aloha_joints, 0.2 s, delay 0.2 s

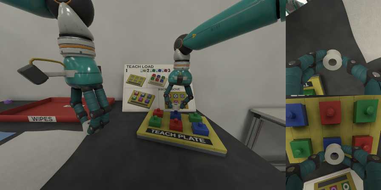R joints 101 32 -94 52 -71 77 140, 601 -103 86, 0 3 -100, 22 98 3, 27, tips 0 -22 145, 12 23 146, -12 21 146. L joints 104 63 -93 117 -80 73 138, 392 152 111, -1 0 -100, 42 91 -1, 27, tips 0 23 145, 12 -21 146, -12 -22 147. Torso joints 480. Base. Head 5 15. Camera 201 8 234, 96 8 -26, 9 -100 0
[1.819, 1.097, -1.621, 2.050, -1.403, 1.272, 2.415, 0.21, 0.000, 0.023, 0.145, 0.012, -0.021, 0.146, -0.012, -0.022, 0.147, 1.769, 0.554, -1.644, 0.901, -1.240, 1.349, 2.449, 0.21, 0.000, -0.022, 0.145, 0.012, 0.023, 0.146, -0.012, 0.021, 0.146, 0.480, 0.000, 0.000, 0.000, 0.088, 0.262]

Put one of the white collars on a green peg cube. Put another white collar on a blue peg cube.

[1.818, 1.098, -1.621, 2.051, -1.403, 1.271, 2.415, 0.10, 0.000, 0.005, 0.139, 0.012, -0.008, 0.142, -0.012, -0.009, 0.142, 1.758, 0.557, -1.647, 0.902, -1.245, 1.339, 2.444, 0.10, 0.000, -0.005, 0.138, 0.012, 0.008, 0.142, -0.012, 0.008, 0.142, 0.480, 0.000, 0.000, 0.000, 0.087, 0.262]
